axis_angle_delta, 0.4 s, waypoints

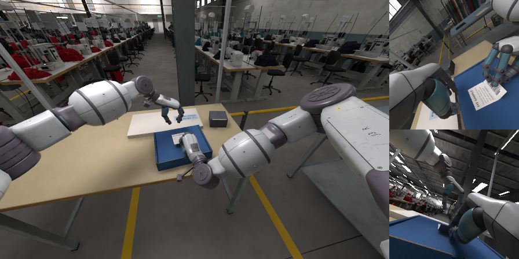R 716 -51 93, 78 23 -58, 61 -7 79, 0, tips 22 44 153, 29 60 154, 5 63 155. L 843 -22 146, 7 -5 -100, -18 98 -6, 30, tips 21 -33 153, 30 -83 155, 6 -84 154. Base. Camera 221 -17 580, 76 -15 -63, -20 -98 0

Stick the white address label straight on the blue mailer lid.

right position: 0.0 0.2 0.0; rotation: 0.02 0.15 0.99 0.2; thumb: 0.1 0.9 -0.3; index: 0.0 -0.4 -0.1; middle: 0.1 -0.5 -0.3
left position: 0.0 0.0 -0.1; rotation: 0.64 0.51 -0.58 0.3; gripper: 3.0; thumb: 0.0 -0.1 0.0; index: 0.0 0.0 0.0; middle: 0.0 0.0 0.0
base: 0.1 0.0 0.0
